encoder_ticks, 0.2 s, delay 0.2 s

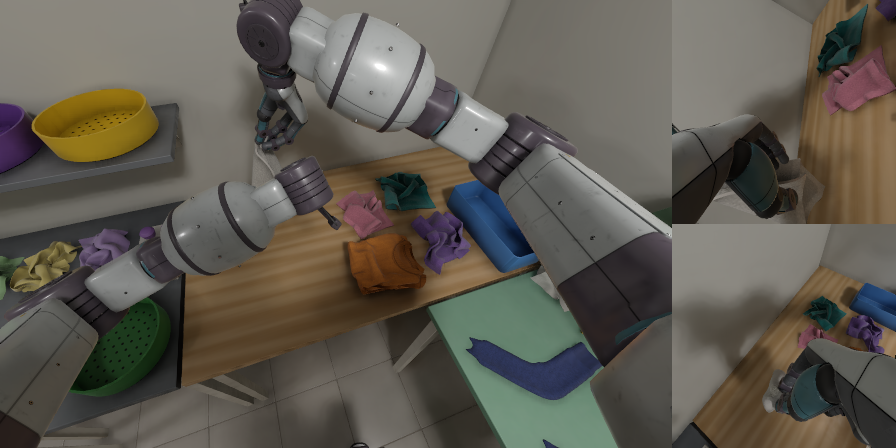R joints 89 22 -64 100 64 -102 144, 710 90 344, 5 64 -76, 37 -72 -58, 0, tips 22 51 154, 30 68 156, 6 62 155. L joints 64 28 -65 118 4 -97 24, 673 48 194, 33 51 -79, -88 47 -7, 42, tips 22 -27 153, 30 -89 155, 6 -90 155. Torso joints 526. Base. Head -7 51. Camera 155 -9 695, 62 -8 -78, -12 -99 0
3063,2293,1320,3188,2772,884,3681,0,22,51,154,30,68,156,6,62,155,2778,2371,1313,3391,2096,947,2319,42,22,-27,153,30,-89,155,6,-90,155,526,0,0,2048,1969,2631

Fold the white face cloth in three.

3064,2294,1321,3189,2773,884,3681,0,26,88,136,28,42,143,7,49,148,2796,2368,1285,3374,2077,955,2289,42,22,-27,154,30,-90,155,6,-89,155,526,0,0,2048,1968,2631
